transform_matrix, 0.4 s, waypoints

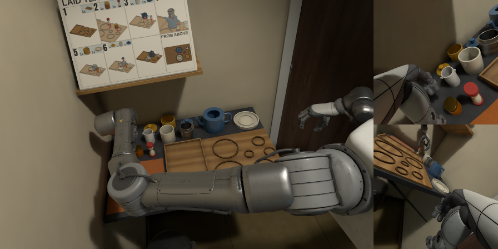R 545 -181 902, 13 17 -98, 60 77 22, 40, tips 14 23 134, 25 79 135, 6 79 135, -11 79 131. L 691 588 964, 0 0 -100, -96 29 0, 53, tips 13 -16 134, 25 -85 136, 6 -86 136, -11 -44 72. Base. Camera -147 487 1744, 73 -13 -67, -27 -96 -11
right matrix: -0.789 0.600 0.133 0.545 0.614 0.770 0.173 -0.181 0.002 0.218 -0.976 0.902; gripper: 0.040; thumb: 0.014 0.023 0.134; index: 0.025 0.079 0.135; middle: 0.006 0.079 0.135; ring: -0.011 0.079 0.131
left matrix: -0.291 -0.957 -0.001 0.691 -0.957 0.291 -0.002 0.588 0.002 0.001 -1.000 0.964; gripper: 0.053; thumb: 0.013 -0.016 0.134; index: 0.025 -0.085 0.136; middle: 0.006 -0.086 0.136; ring: -0.011 -0.044 0.072
base: 0.000 0.000 0.000

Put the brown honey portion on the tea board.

right matrix: -0.789 0.600 0.133 0.544 0.614 0.770 0.173 -0.180 0.001 0.218 -0.976 0.902; thumb: 0.014 0.022 0.134; index: 0.025 0.078 0.136; middle: 0.006 0.078 0.135; ring: -0.011 0.080 0.131
left matrix: -0.287 -0.958 0.003 0.688 -0.958 0.287 -0.001 0.577 0.001 -0.003 -1.000 0.953; gripper: 0.052; thumb: 0.013 -0.017 0.134; index: 0.026 -0.086 0.136; middle: 0.006 -0.086 0.135; ring: -0.011 -0.043 0.071
base: 0.000 0.000 -0.001
